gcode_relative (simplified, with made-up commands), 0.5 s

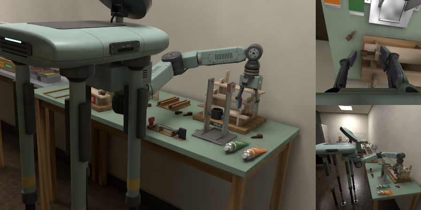R 714 -262 123, 0 0 -100, -12 99 0, 62. Base. Camera -728 -875 594, 75 58 -31, 63 -78 6

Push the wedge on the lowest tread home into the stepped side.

G91 G1 X4.6 Y1.2 Z-7.0 A0.0 B0.0 C-2.3 S61.7
